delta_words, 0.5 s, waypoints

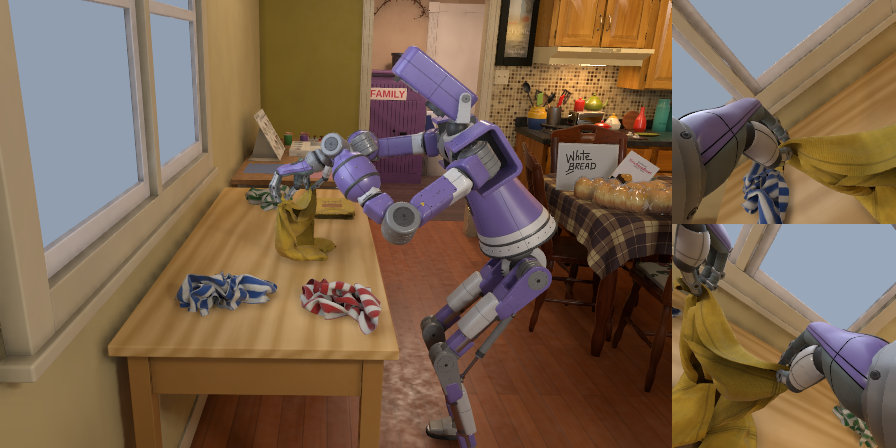R -70 436 1774, -36 93 2, -93 -36 6, 0, tips 16 44 121, 21 58 125, 4 56 124, -13 54 121. L -146 425 1585, -27 96 1, 96 27 -7, 1, tips 16 -41 123, 22 -57 126, 4 -57 125, -12 -52 122. Base. Camera 1450, 1 30 95, 100 -2 0

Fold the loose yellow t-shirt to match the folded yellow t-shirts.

R left 8 up 79 away 43 ccw 6 tipleft 4t501509497i500492497m500498499r500500500 L right 27 up 75 away 24 tipaway 1 tipleft 6 close 1t501488495i499509497m500504498r500499500 B500500500
